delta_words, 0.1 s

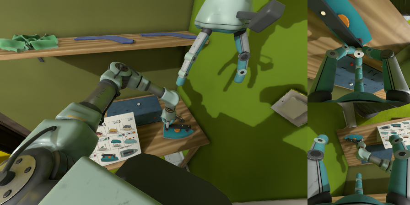R 130 128 251, 0 100 0, -91 0 42, 142, tips 0 -82 147, 71 41 147, -71 41 147. L 94 597 401, 0 100 0, -20 0 -98, 19, tips 0 18 146, 15 -9 146, -16 -9 146. Base. Camera 715, 0 70 72, 100 0 0

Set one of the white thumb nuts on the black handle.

R right 0 L down 1 cw 1 close 15t500493497i490505495m510505495 B500500500
